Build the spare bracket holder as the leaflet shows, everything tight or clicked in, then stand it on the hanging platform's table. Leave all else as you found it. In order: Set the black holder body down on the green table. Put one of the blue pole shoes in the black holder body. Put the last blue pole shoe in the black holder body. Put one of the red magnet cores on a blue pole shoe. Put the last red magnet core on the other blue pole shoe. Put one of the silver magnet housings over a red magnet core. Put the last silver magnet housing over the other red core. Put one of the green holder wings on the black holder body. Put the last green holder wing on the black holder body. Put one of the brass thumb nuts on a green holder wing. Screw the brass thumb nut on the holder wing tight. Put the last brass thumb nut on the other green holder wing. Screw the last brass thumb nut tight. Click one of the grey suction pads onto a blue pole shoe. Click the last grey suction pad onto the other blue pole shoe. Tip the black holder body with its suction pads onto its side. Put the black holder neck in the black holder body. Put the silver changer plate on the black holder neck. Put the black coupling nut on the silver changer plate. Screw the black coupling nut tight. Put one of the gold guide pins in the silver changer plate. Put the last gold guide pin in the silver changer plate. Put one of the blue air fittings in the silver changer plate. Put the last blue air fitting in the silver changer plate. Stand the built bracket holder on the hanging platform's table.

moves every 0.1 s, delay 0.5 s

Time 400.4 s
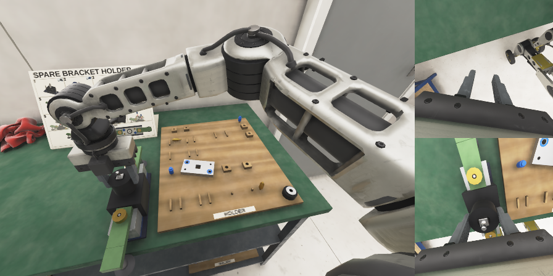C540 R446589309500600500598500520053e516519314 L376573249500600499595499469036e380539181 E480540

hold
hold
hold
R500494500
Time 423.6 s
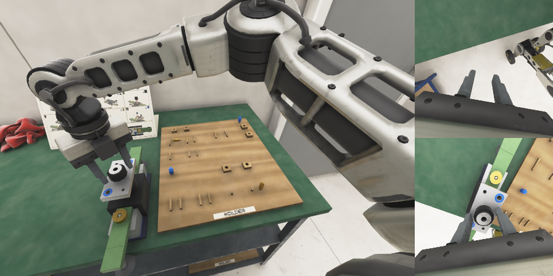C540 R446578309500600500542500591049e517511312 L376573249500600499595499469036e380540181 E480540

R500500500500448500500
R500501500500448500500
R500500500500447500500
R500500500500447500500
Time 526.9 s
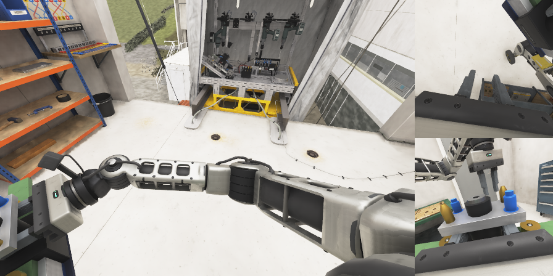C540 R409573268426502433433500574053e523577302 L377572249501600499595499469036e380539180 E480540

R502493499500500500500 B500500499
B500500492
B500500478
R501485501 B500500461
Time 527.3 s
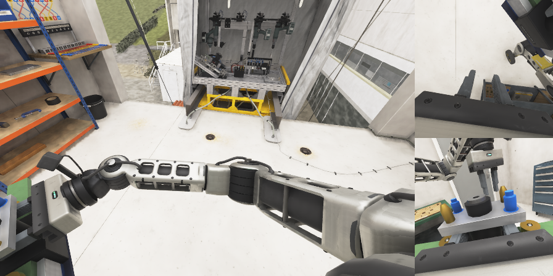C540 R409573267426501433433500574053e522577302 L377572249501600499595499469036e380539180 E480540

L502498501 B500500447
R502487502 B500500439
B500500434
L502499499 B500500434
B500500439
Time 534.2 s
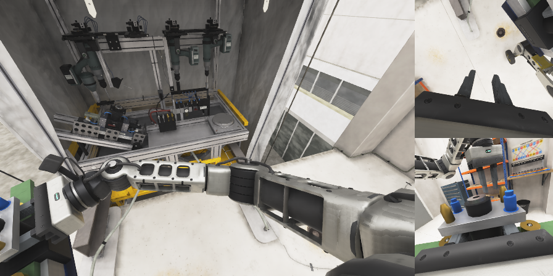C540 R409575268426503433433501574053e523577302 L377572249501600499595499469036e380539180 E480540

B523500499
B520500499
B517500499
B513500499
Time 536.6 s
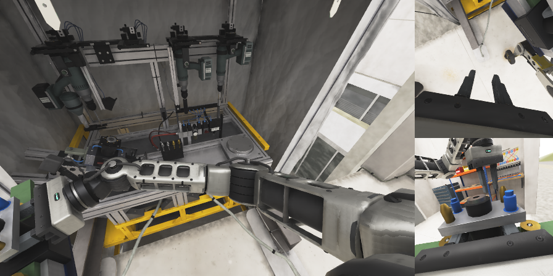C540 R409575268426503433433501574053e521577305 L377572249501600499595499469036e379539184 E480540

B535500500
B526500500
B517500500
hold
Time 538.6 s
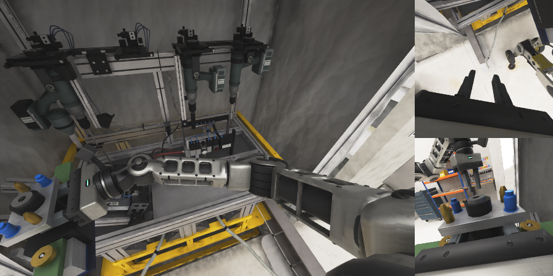C540 R417576287409504458458501591053e542577308 L377572249501600499595499469036e380539180 E480540

R534487557502526502500e524475509
R535489556502526501500e519476508
R537489555502526501500e517482505
R539489554503527502500e514490501
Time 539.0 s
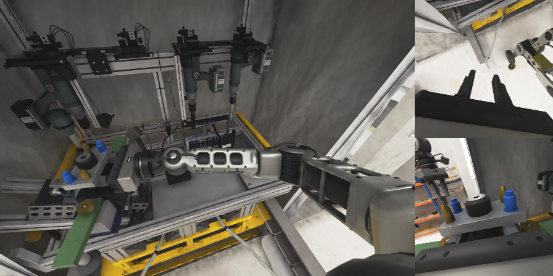C540 R431576316400502500500501600053e558569314 L377572249501600499595499469036e380539180 E480540

R541490553503527501500e510493500
R541490553503527501500e507497499
R542490553504527501500e503498500
R543490552504527501500e501499500
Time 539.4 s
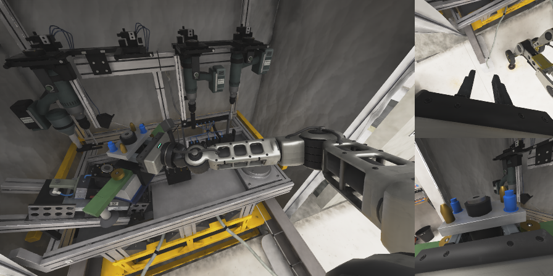C540 R444577338406502535535501594053e568562316 L377572249501600499595499469036e380539180 E480540

R543489550503527501500e497499501
R540487546503525501500e493499502
R531485535503519500500e493498503
R521484523503512500500e495497503
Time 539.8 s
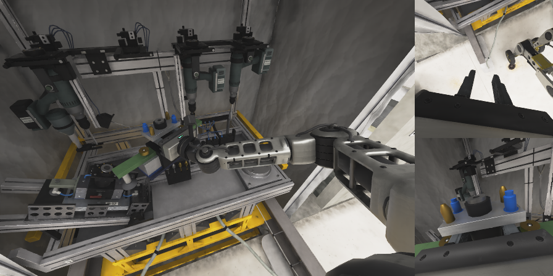C540 R464582363433503574574500567053e571563314 L377572249501600499595499469036e380539180 E480540

R509481511503506501500e497496503
Re499495503
R499479500
hold
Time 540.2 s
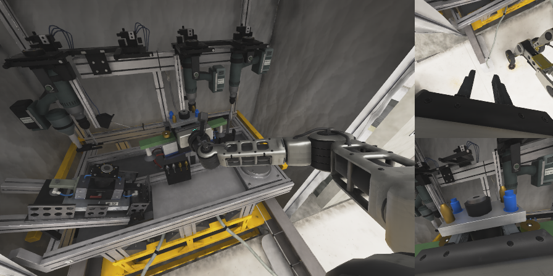C540 R481585382464502593593499536053e568565314 L377572249500600499595499469036e380539180 E480540

hold
hold
R500481501502500501500
hold
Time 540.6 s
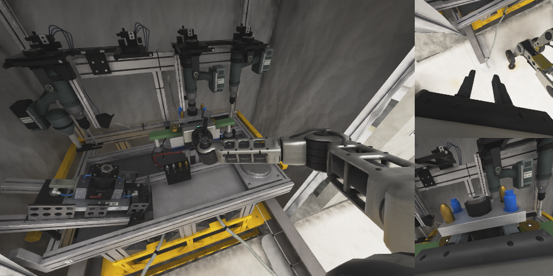C540 R483585385469502595595499531053e568565314 L377572249501600499595499469036e380539180 E480540

R500481501
R500483502e500497503 L500503497e500503500
R500488501e500502503 L500507497e500508500
R499494501e500508502 L500512497e500513500
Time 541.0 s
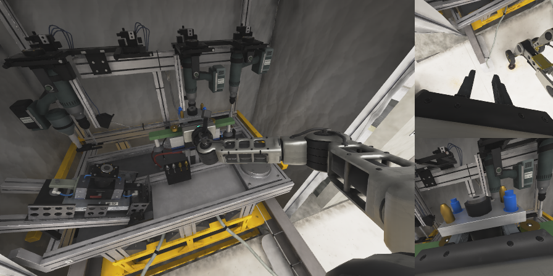C540 R483585385469502595595499531053e568565314 L377572249500600499595499469036e380539180 E480540

R499499500e500512502 L501516498e500517500
R499502501e500515502 L501520498e500519500
R500506501e499517502 L500523498e501520499
R500504501e500516502 L500523497e501520499
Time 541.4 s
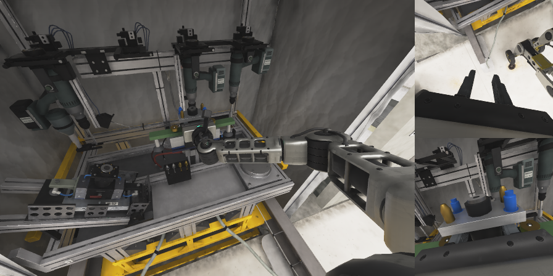C540 R483585385469502595595499531053e568564314 L376572249500600499595499469036e380539180 E480540

R499502501e500515502 L500520497e500520499
R499499501e500514502 L500518498e500519500
R499498501e500513502 L500517498e500518500
R500498501e501513503 L501517497e500517500
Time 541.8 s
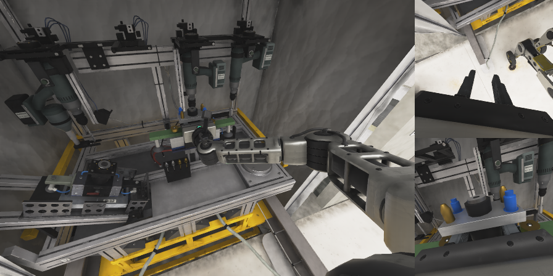C540 R483586385469502595595499531053e568566314 L377573249500600499595499469036e380540179 E480540

R500499501e501514503 L501518497e500520500
R500499502e501515503 L500518498e500520501
R499500502e500516502 L500519498e500520500
R499499501e500515502 L500519498e500520500
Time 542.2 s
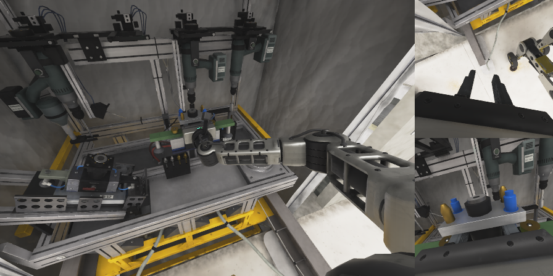C540 R483588385469502595595499531053e568566314 L376574249500600499595499469036e380541179 E480540

R499499501e500513503 L500518498e500519500
R499500501e500514503 L500519498e500519500
R500500502e501515502 L501518498e500520500
R500501502e500515502 L500519498e500520500
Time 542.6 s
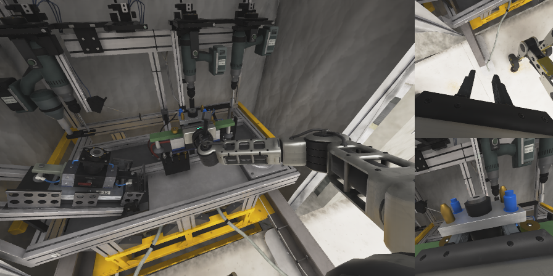C540 R483587385469503595595499531053e568566314 L377574249500600499595499469036e380540179 E480540

R500499502e500514503 L500518497e500519500
R499500501e500515503 L500519497e500520500
R499500501e500515503 L501519498e500520500
R499501502e500516502 L500520498e500520500
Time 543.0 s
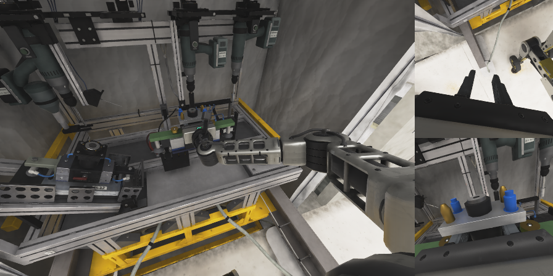C540 R483587385469502595595499531053e568565314 L377574249500600499595499469036e380539180 E480540

R499500502e500515502 L500519498e500520500
R499499502e500514502 L500518498e500519500
R499498502e500513503 L500517498e500518500
R500498502e501514503 L500517498e500519501
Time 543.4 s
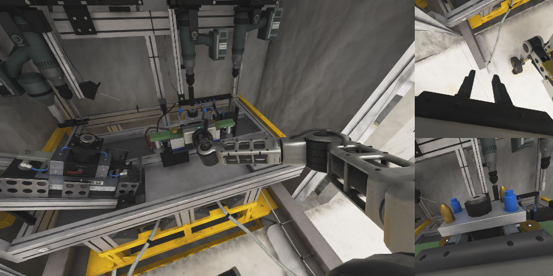C540 R483587385469502595595499531053e568565314 L377574249500600499595499469036e380539179 E480540

R500496502e502514503 L500515499e499520502
R500492502e502510503 L501511499e499516502
R499485502 L501506498e500509500
R499481502
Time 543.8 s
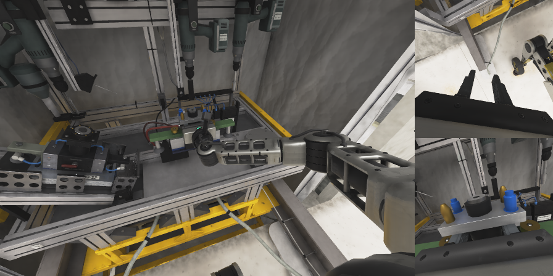C540 R483587385469502595595499531053e567565314 L376574249500600499595499469036e380539179 E480540

hold
hold
hold
hold
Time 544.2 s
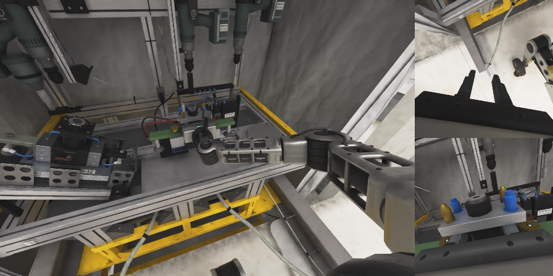C540 R483585385469503595595499531053e568564314 L377572249501600499595499469036e380539180 E480540

R499492502
R499504502
R499516502502501501500
R499519502
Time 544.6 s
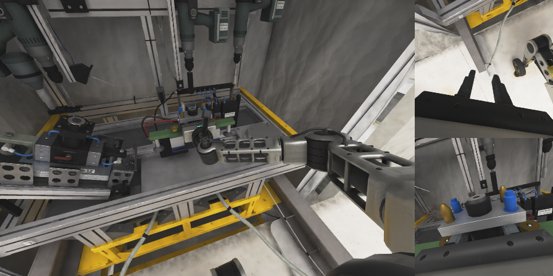C540 R483586385469502595595499531053e568565314 L377572249500600499595499469036e380540180 E480540

R499520502503500501500
R499522502
R499522502502501501500
R499520503
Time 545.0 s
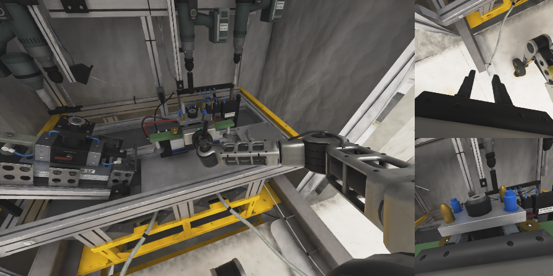C540 R483594385469502595595500531053e565569313 L377573249500600499595499469036e380540180 E480540

R499514503
R500507503
R500496503 L500499498
hold
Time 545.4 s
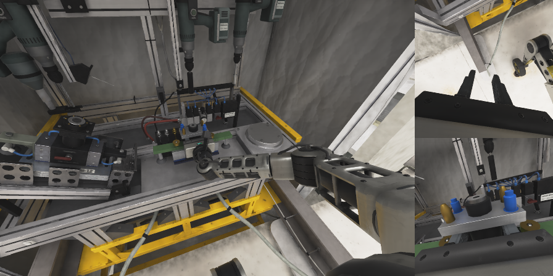C540 R483609385468500595595500532053e559576309 L377572249500600499595499469036e380540180 E480540

hold
hold
hold
R500484504503500501500
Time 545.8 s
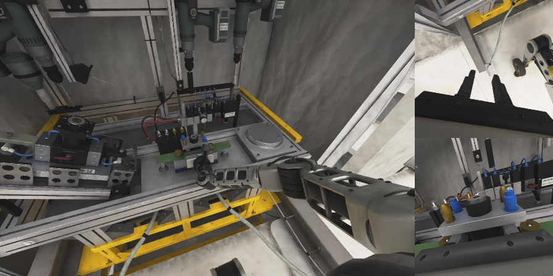C540 R483621385469500595595500531053e554580306 L377573249500600499595499469036e380540180 E480540

R499486504
R499489504
R499490503
R499489503
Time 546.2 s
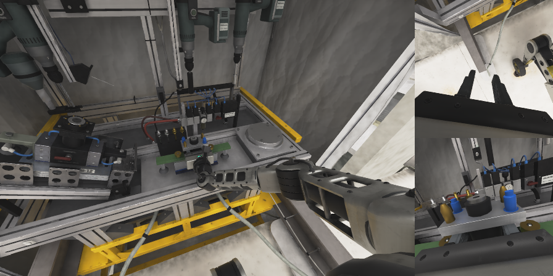C540 R483621385469500595595500531053e554580306 L377572249500600499595499469036e380540180 E480540

R499489503
R499489503
R500490503
R500490504
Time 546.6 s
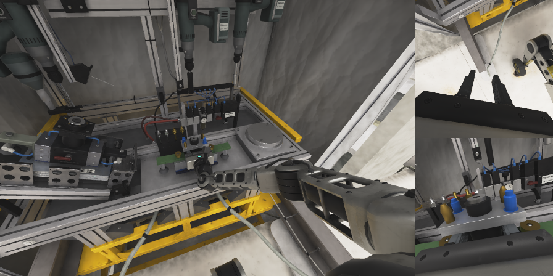C540 R483623385469500595595500531053e553581306 L377572249500600499595499469036e380540180 E480540

R499490504
R498489503
R498489503
R499492503
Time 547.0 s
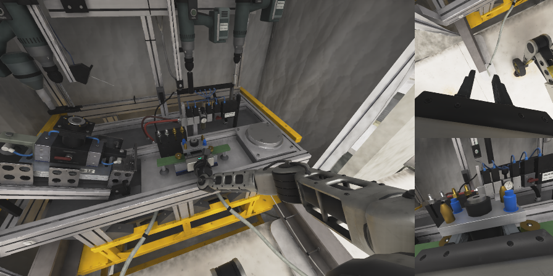C540 R483625385469500595595501531053e551582305 L377572249500600499595499469036e380540180 E480540

R499494503
R499497503
R500493500500500500500
hold
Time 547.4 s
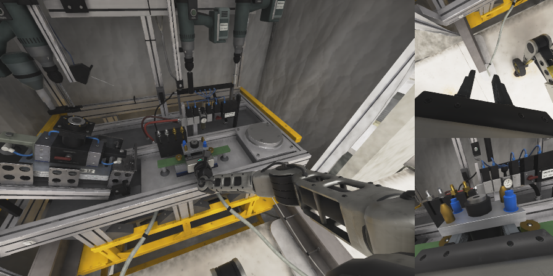C540 R483627385469499595595500531053e549583304 L377572249500600499595499469036e380540180 E480540

hold
hold
hold
hold
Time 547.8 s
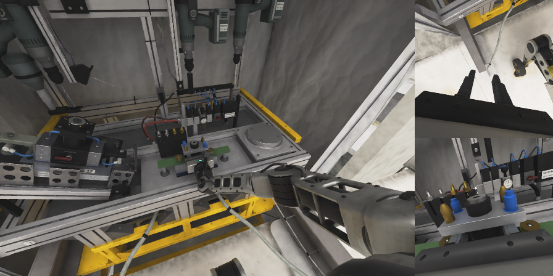C540 R483627385469498595595500531053e549583304 L377573249500600499595499469036e380540180 E480540

R500493500
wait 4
R500498499500500500521
hold
hold
hold
R500500500
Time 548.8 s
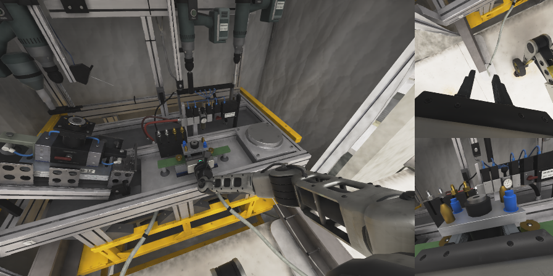C540 R483627385469498595595500531053e550583304 L377572249500600499595499469036e380540180 E480540

R500502500
R500505501
R500507500
R501508499
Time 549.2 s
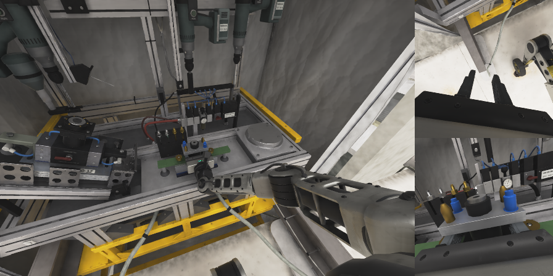C540 R483627385469498595595500531074e549583304 L377573249500600499595499469036e380540180 E480540

hold
hold
hold
hold
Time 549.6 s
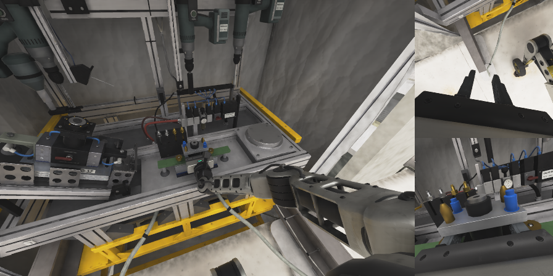C540 R483628386469498595595500531074e547584304 L377573249500600499595499469036e380540181 E480540

hold
R504501490
R507500479
R509500473
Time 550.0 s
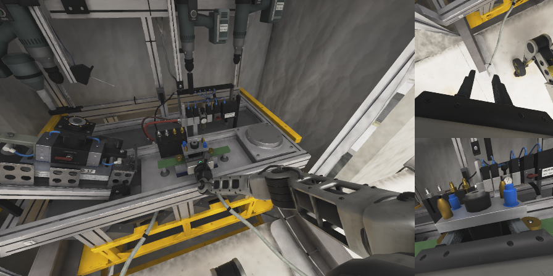C540 R483629386469498595595500531074e547584304 L377573249500600499595499469036e380540181 E480540

R509499471
R510498470
R510495470
R509484471
R508470472e528491502
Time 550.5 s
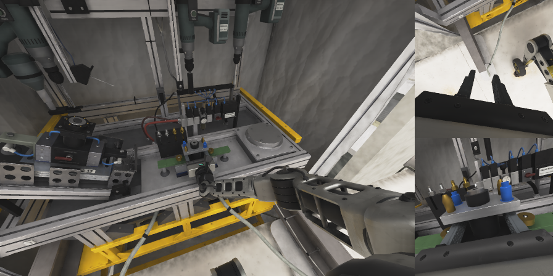C540 R485629379469499595595500531074e554585303 L377573249500600499595499469036e380540181 E480540

R509458472e530486504
R510451471e529485502
R509449472e526485501
R508453474e521487501
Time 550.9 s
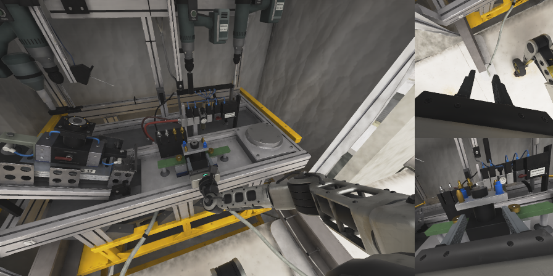C540 R489627366469499595595500531074e565586300 L377573249500600499595499469036e380540181 E480540

R506464480
R504476487
R502487494
hold
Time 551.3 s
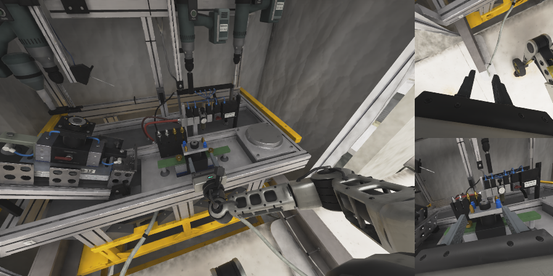C540 R494606351469499595595500531074e578579301 L377572249500600499595499469036e380540181 E480540

hold
hold
hold
hold
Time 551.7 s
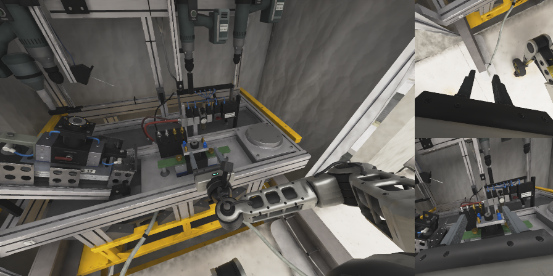C540 R496595345469499595595500531074e583576301 L377572249500600499595499469036e380540181 E480540

R500501500
R500503501
R499504501
R499504501
R500503500
hold
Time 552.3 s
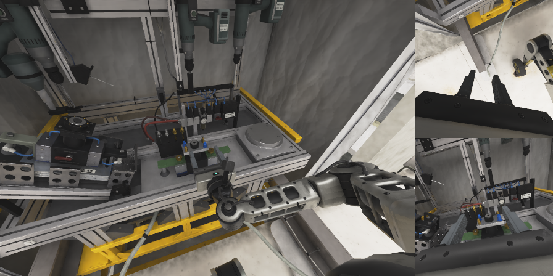C540 R496595345469499595595500531074e582576301 L377572249500600499595499469036e380540181 E480540

hold
hold
hold
hold
